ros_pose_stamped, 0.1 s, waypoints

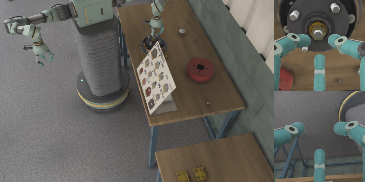R 382 -453 269, 0 0 -100, -64 77 0, 50, tips 0 -33 147, 29 16 147, -29 17 147. L 371 361 183, 0 0 -100, -99 -12 0, 31, tips 0 24 147, 20 -12 146, -21 -12 146. Base. Camera 1721 -431 1518, -55 26 -80, 43 90 0
right_pose: {position: {x: 0.3816, y: -0.4533, z: 0.2693}, orientation: {x: -0.342, y: 0.940, z: 0.000, w: 0.000}}
right_gripper: {position: 0.0499}
right_thumb: {thumb_x: 0.0000, thumb_y: -0.0328, thumb_z: 0.1467}
right_index: {index_x: 0.0286, index_y: 0.0164, index_z: 0.1468}
right_middle: {middle_x: -0.0285, middle_y: 0.0168, middle_z: 0.1469}
left_pose: {position: {x: 0.3712, y: 0.3606, z: 0.1834}, orientation: {x: 0.750, y: -0.662, z: -0.002, w: 0.000}}
left_gripper: {position: 0.0312}
left_thumb: {thumb_x: 0.0000, thumb_y: 0.0236, thumb_z: 0.1468}
left_index: {index_x: 0.0200, index_y: -0.0123, index_z: 0.1463}
left_middle: {middle_x: -0.0208, middle_y: -0.0115, middle_z: 0.1465}
base: {forward: 0.0000, left: 0.0000, turn_left: 0.000}

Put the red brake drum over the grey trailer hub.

right_pose: {position: {x: 0.3822, y: -0.4517, z: 0.2699}, orientation: {x: -0.339, y: 0.941, z: 0.001, w: 0.003}}
right_gripper: {position: 0.0501}
right_thumb: {thumb_x: 0.0000, thumb_y: -0.0336, thumb_z: 0.1469}
right_index: {index_x: 0.0283, index_y: 0.0168, index_z: 0.1469}
right_middle: {middle_x: -0.0280, middle_y: 0.0168, middle_z: 0.1469}
left_pose: {position: {x: 0.3722, y: 0.3620, z: 0.1834}, orientation: {x: 0.751, y: -0.660, z: -0.004, w: -0.002}}
left_gripper: {position: 0.0315}
left_index: {index_x: 0.0200, index_y: -0.0122, index_z: 0.1460}
left_middle: {middle_x: -0.0210, middle_y: -0.0108, middle_z: 0.1462}
base: {forward: 0.0294, left: -0.0245, turn_left: 0.080}
